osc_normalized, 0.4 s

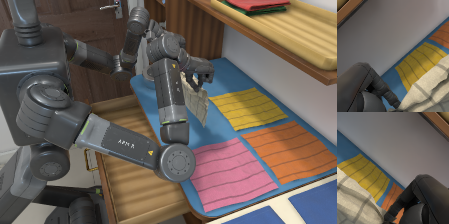R 497 -98 997, 20 3 -98, 97 12 21, 0, tips 15 28 123, 19 40 122, 6 45 63, -10 43 56, -22 42 51. L 497 97 997, 20 -3 -98, -97 13 -21, 0, tips 14 -27 124, 19 -39 121, 6 -45 63, -10 -43 56, -22 -42 51. Base. Camera 151 -774 1470, 25 75 -61, 94 -34 -3

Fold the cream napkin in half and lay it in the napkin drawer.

[-0.005, 0.000, 0.002, 0.001, -0.001, 0.000, 1.00, 0.000, 0.000, 0.000, 0.000, 0.000, 0.000, 0.000, 0.000, 0.000, 0.000, 0.000, 0.000, 0.000, 0.000, 0.000, -0.005, 0.000, 0.003, 0.002, 0.003, 0.000, 1.00, 0.000, 0.000, 0.000, 0.000, 0.000, 0.000, 0.000, 0.000, 0.000, 0.000, 0.000, 0.000, 0.000, 0.000, 0.000, -0.307, 0.153, 0.000]
